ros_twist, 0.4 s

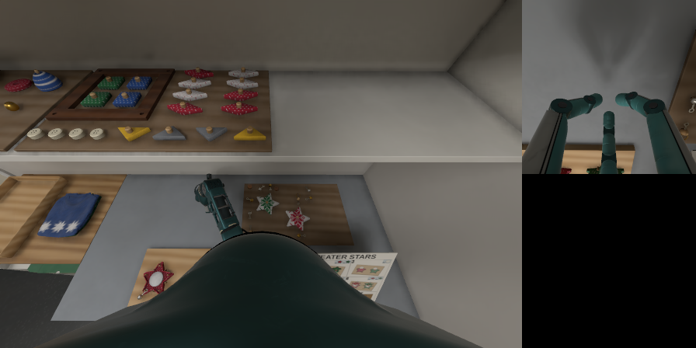R 465 248 73, -1 0 -100, -49 -87 0, 24, tips 0 -20 152, 18 10 153, -18 10 152. Base. Camera 102 1 878, 56 0 -83, 1 -100 0

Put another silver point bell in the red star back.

twist: {linear: {x: 0.144, y: -0.260, z: -0.001}, angular: {x: -0.01, y: 0.00, z: -1.01}}
gripper: {position: 0.024}
thumb: {thumb_x: 0.000, thumb_y: 0.000, thumb_z: 0.000}
index: {index_x: 0.000, index_y: 0.000, index_z: 0.000}
middle: {middle_x: 0.000, middle_y: 0.000, middle_z: 0.000}
cmd_vel: {linear: {x: 0.000, y: 0.000}, angular: {z: 0.000}}
